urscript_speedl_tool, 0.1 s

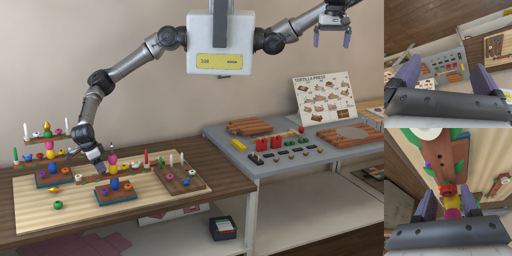R -393 864 1638, 31 94 12, -38 1 92, 47. L 500 318 1548, 0 100 0, -99 0 11, 94. Base. Camera 1037, 0 39 92, 100 0 0

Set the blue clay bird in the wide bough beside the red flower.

speedl(in_tool([-0.111, -0.006, -0.181, -0.02, 0.00, -0.04]), a=5) # right
rq_move(154) # right
speedl(in_tool([0.000, 0.000, 0.000, 0.00, 0.00, 0.00]), a=5) # left
rq_move(0) # left
set_base([0.000, 0.000, 0.00])
